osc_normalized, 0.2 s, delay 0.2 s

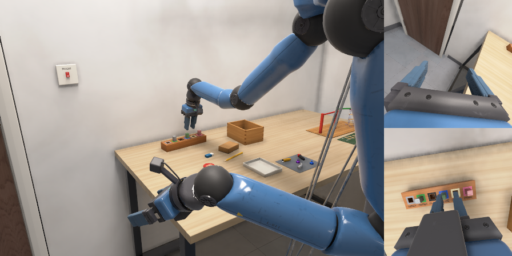R 556 -650 95, 19 -17 -97, -68 -73 0, 27. L 465 131 143, 76 -36 -54, -36 -93 12, 94. Base. Camera 224 672 530, 22 -92 -31, -97 -23 -2

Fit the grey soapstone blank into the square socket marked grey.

[0.136, 0.148, -0.008, 0.000, 0.000, 0.000, 0.43, 0.000, 0.000, 0.000, 0.000, 0.000, 0.000, -1.00, 0.000, 0.000, 0.000]
